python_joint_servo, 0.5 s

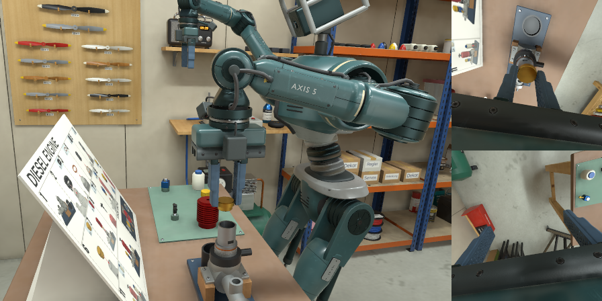R joints -18 135 41 99 135 -95 35, 387 -277 368, 0 0 -100, 0 100 0, 110. L joints 90 70 -78 83 89 -102 102, 462 470 176, -1 -1 -100, -100 1 1, 29. Torso joints 428. Base. Camera 630 991 403, -29 -92 -26, -96 29 5
right.servo_j([-0.315, 2.365, 0.715, 1.730, 2.353, -1.663, 0.614])
right.gripper.move(0.110)
left.servo_j([1.571, 1.230, -1.364, 1.448, 1.554, -1.783, 1.777])
left.gripper.move(0.029)
torso.move(0.428)
base.move(0.000, 0.000, 0.000)

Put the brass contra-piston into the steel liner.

left.servo_j([1.539, 1.243, -1.370, 1.412, 1.537, -1.745, 1.726])
left.gripper.move(0.000)
